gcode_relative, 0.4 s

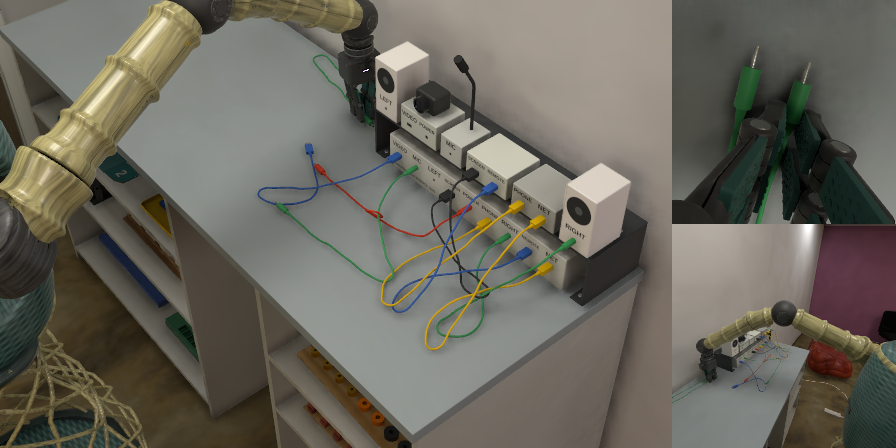R 954 -45 869, -1 -4 -100, -97 23 0, 10. Base. Camera -214 -1402 2202, 45 57 -68, 76 -65 -4

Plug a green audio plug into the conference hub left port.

G91 G1 X-0.2 Y-0.2 Z9.1 A0.0 B0.0 C0.0 S0.3
